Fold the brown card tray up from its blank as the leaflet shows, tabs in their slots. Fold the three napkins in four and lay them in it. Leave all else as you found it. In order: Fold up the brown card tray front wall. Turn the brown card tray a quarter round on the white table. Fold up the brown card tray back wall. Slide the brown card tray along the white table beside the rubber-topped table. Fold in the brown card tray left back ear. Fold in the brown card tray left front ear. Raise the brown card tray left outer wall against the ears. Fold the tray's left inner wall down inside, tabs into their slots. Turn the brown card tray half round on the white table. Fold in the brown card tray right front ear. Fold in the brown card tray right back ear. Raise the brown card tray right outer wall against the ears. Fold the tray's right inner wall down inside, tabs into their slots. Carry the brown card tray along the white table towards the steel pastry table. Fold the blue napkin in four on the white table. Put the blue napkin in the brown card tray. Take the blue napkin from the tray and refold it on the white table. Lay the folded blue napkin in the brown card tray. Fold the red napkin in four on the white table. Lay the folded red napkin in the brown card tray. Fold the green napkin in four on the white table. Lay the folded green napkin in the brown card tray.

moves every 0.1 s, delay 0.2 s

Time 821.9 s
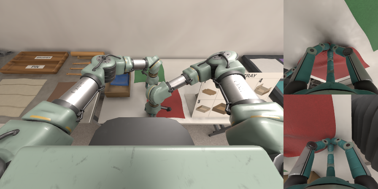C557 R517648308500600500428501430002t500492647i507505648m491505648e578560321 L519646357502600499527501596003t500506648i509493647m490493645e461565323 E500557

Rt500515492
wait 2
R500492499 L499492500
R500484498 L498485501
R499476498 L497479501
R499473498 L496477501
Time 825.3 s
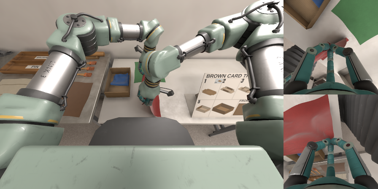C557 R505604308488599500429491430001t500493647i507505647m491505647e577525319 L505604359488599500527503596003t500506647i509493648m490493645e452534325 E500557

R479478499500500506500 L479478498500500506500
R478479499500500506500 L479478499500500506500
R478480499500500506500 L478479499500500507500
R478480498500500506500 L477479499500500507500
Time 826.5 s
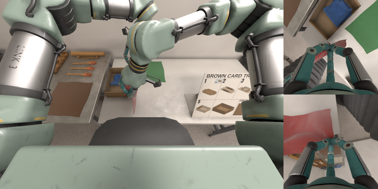C557 R485585308470595500432478430001t500493647i507505647m491505647e571518319 L486585360470595500526508596003t500506647i509493648m490493645e446515321 E500557

hold
hold
L499499498
R500499498
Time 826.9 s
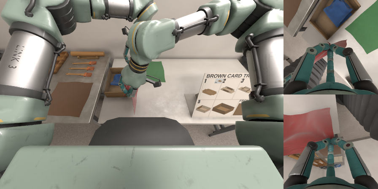C557 R485585308469595500432478430001t500493647i507505647m491505647e571518319 L486584360469595500526508596003t500506647i509493648m490493645e446515320 E500557

hold
hold
hold
hold
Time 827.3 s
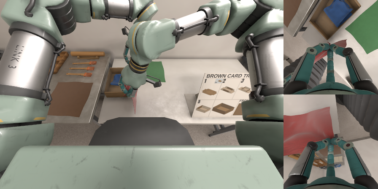C557 R485585308469595500432478430001t500493647i507505647m491505647e571518319 L486585360469595500526508596003t500506647i509493648m490493645e446515320 E500557

hold
hold
hold
hold
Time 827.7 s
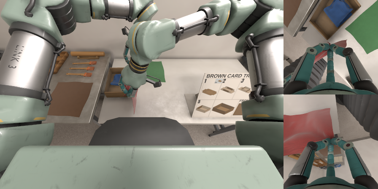C557 R485585308469595500432478430001t500493647i507505647m491505647e571518319 L486585360469595500526508596003t500506647i509493648m490493645e446515320 E500557

hold
hold
hold
hold
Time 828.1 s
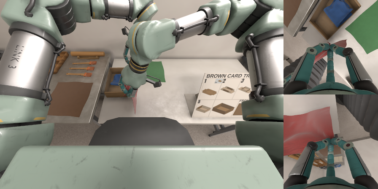C557 R485585308469595500432478430001t500493647i507505647m491505647e571518319 L486585360469595500526508596003t500506647i509493648m490493645e446515320 E500557

hold
hold
R501504499 L501504499
R503509499 L503509499
R505513499 L505514499500499501500
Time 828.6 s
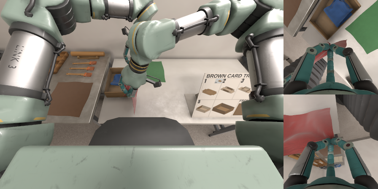C557 R485585308469595500432478430001t500493647i507505647m491505647e571518319 L486585360469595500526508596003t500506647i509493648m490493645e446515320 E500557

R508514499 L507514499
R511513499 L511513499
R514511499 L514512499
R517510498501500500500 L517511499
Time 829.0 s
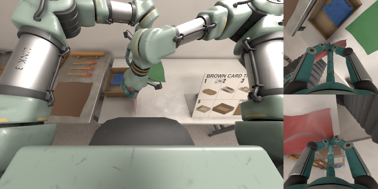C557 R487589308469595500432478430001t500493647i507505647m491505647e572521319 L487589360469595500525508596003t500506647i509493648m490493645e448518321 E500557

R519510498 L519510498
R521510498 L520510498
R521510499 L521509498
R521510499 L521509499
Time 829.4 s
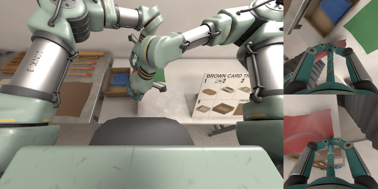C557 R492593308469595501432478430001t500493647i507505647m491505647e577524319 L493593360469595500525508597003t500506647i509493648m490493645e452521322 E500557

R521510499500500499500 L521510499
R521510499 L520510499
R520510498 L519511499
R519511498500500499500 L519511498501501499500
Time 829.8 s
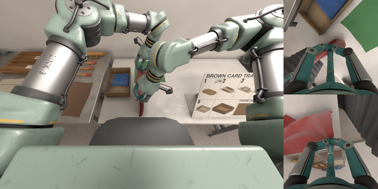C557 R499596308469595501432478430001t500493647i507505647m491505647e584527317 L499596360468595500525508597003t500506647i509493648m490493645e459524322 E500557

R518512498500500498500 L518512498501501498500
R517513499 L518513498501500497500
R517513499500500497500 L516513499500500497500
R517514499 L516514499500500497500
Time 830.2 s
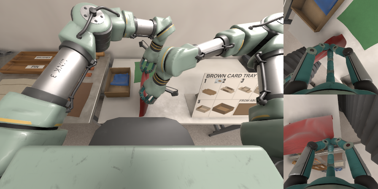C557 R506601308470596501432479430001t500493647i507505647m491505647e591531315 L506601359469595500526508596003t500506647i509493648m490493645e466528322 E500557

R517514498500500497500 L516513499
R517514499500500497500 L517514499500500497500
R517514499 L517514499
R517514499500500497500 L516514499501500497500
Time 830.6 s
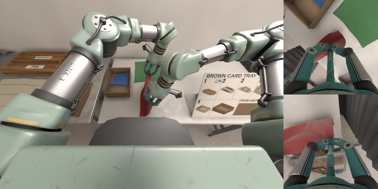C557 R512606308473596500431481430001t500493647i507505647m491505647e595534314 L512606359472596500526507596003t500506647i509493648m490493645e470533321 E500557

R515513498 L515513498
R511509498 L510508498501500498500
R505504498500500499500 L505504498
hold
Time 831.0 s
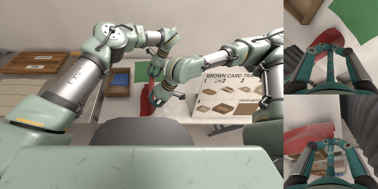C557 R518610308476597500431483430001t500493647i507505647m491505647e599537312 L518611359475597500526506596003t500506647i509493648m490493645e475537320 E500557

hold
hold
hold
hold
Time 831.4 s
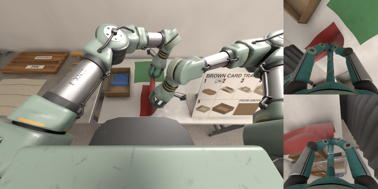C557 R519611308476597500431483430001t500493647i507505647m491505647e600538311 L519612359475597501526506596003t500506647i509493648m490493645e476539320 E500557

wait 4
R502505499500501499500 L504504499499501499500
R506511500500502499500 L509510499499502499500
R509516500499503498500 L514515499499503498500
R510517500499504498500 L515516499500503498500
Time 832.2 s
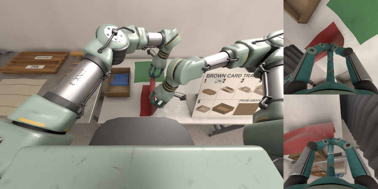C557 R519612308476597500431483430001t500493647i507505647m491505647e601538311 L520612360476597500526506596003t500506647i509493648m490493645e476539320 E500557

R508517500499504498500 L513516499500503498500
R505517500500503498500 L510516499500503497500
R501516500500503498500 L505516499499503497500
R497516500500502498500 L501516499
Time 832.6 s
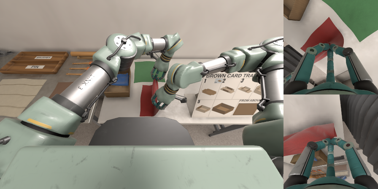C557 R522617308478598500428484433001t500493647i507505647m491505647e602542310 L524617360478597500529507595003t500506647i509493648m490493645e482544318 E500557

R492516501500502498500 L496516500500502498500
R489516501500502498500 L493516500500502498500
R488516501500502498500 L491516500500502498500
R487515501500502497500 L490516500500502497500
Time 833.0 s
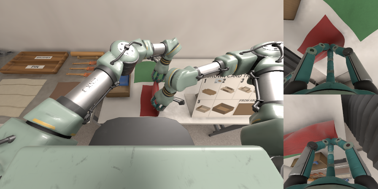C557 R522624309480598500425485435001t500493647i507505647m491505647e601546311 L526624360480598500532507594003t500506647i509493648m490493645e483549317 E500557

R487515500 L488515500
R486515500500501498500 L487515500500501498500
R486516500500500498500 L486515500500500498500
R485516500500500498500 L485515500500500498500
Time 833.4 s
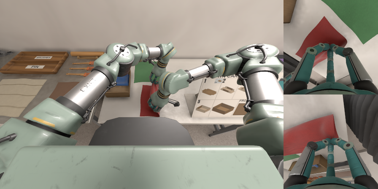C557 R518629310483599501424487436001t500493647i507505647m491505647e595550315 L523629361483599500534506594003t500506647i509493648m490493645e479552319 E500557

R485515501500500498500 L484515500500500498500
R485514500500500498500 L484515499500500498500
R486514500500500498500 L485514499500500497500
R487514500500500497500 L487513499500500497500
